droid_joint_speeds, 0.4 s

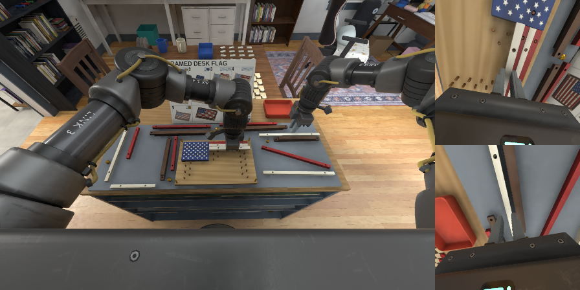R joints 96 33 -125 75 -60 13 43, 598 -356 69, 0 0 -100, -100 -1 0, 17. L joints 90 -10 -109 82 -72 -4 94, 491 -53 71, 12 1 -99, 99 2 12, 12. Torso joints 794. Base. Head 0 56. Camera 121 0 637, 56 0 -83, 0 -100 0

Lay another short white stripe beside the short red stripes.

[0.00, 0.00, 0.00, 0.00, 0.00, 0.00, 0.00, 0.84, -0.04, 0.00, -0.02, -0.04, 0.02, -0.01, -0.03, 1.00, 0.000, 0.000, 0.000, 0.000, 0.00, 0.00]
